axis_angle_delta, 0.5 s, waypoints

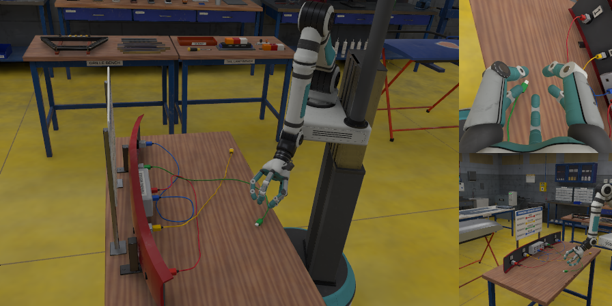R 259 455 100, 31 70 -64, 79 -57 -23, 50, tips 0 -33 147, 32 -10 146, 19 27 147, -19 27 147, -31 -10 147. Base. Camera 345 1569 910, 3 -87 -50, -99 -8 7

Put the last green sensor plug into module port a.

position: -1.2 -0.2 -2.1; rotation: 0.15 0.45 0.88 0.6; gripper: 5.0; thumb: 0.0 0.1 0.0; index: 0.0 0.0 0.0; middle: 0.0 -0.1 0.0; ring: 0.0 -0.1 0.0; little: 0.1 0.0 0.0
base: 0.0 0.0 0.0
